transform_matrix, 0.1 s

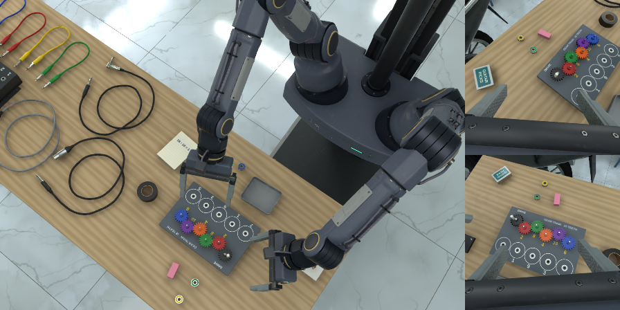R 588 -195 154, 53 23 -82, 39 -92 0, 110. L 651 6 130, 34 -50 -79, -83 -56 0, 110. Base. Camera 876 71 1338, -33 -21 -92, -57 82 1
right matrix: 0.751 0.391 0.532 0.588 0.319 -0.920 0.227 -0.195 0.578 -0.001 -0.816 0.154; gripper: 0.110
left matrix: 0.444 -0.829 0.339 0.651 -0.658 -0.559 -0.505 0.006 0.608 0.002 -0.794 0.130; gripper: 0.110
base: 0.000 0.000 0.000

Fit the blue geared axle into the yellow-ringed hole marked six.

done
